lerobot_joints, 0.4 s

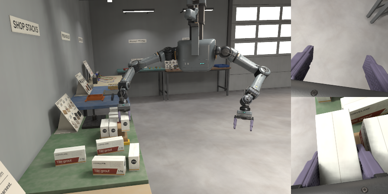R joints 58 60 -85 66 -27 9 -110, 626 -460 162, 57 27 -77, 43 -90 0, 62. L joints 5 61 -36 100 -21 -27 -111, 490 368 110, 60 -12 -79, -20 -98 0, 94. Torso joints 523. Base. Camera 2085 186 688, -93 -30 -22, -30 95 -4
{"right_j1.pos": 58.5, "right_j2.pos": 60.3, "right_j3.pos": -84.7, "right_j4.pos": 66.4, "right_j5.pos": -26.5, "right_j6.pos": 9.2, "right_j7.pos": -109.8, "right_grip.pos": 66, "left_j1.pos": 4.8, "left_j2.pos": 61.2, "left_j3.pos": -36.3, "left_j4.pos": 100.5, "left_j5.pos": -21.1, "left_j6.pos": -27.1, "left_j7.pos": -110.8, "left_grip.pos": 100, "t1.pos": 522.7, "forward.pos": 0.0, "left.pos": 0.0, "turn_left.pos": 0.0}

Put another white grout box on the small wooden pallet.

{"right_j1.pos": 56.8, "right_j2.pos": 59.3, "right_j3.pos": -84.2, "right_j4.pos": 64.7, "right_j5.pos": -25.5, "right_j6.pos": 9.4, "right_j7.pos": -110.4, "right_grip.pos": 53, "left_j1.pos": 5.0, "left_j2.pos": 60.9, "left_j3.pos": -36.4, "left_j4.pos": 100.3, "left_j5.pos": -21.1, "left_j6.pos": -27.1, "left_j7.pos": -110.9, "left_grip.pos": 100, "t1.pos": 523.6, "forward.pos": 0.0, "left.pos": 0.0, "turn_left.pos": 0.0}
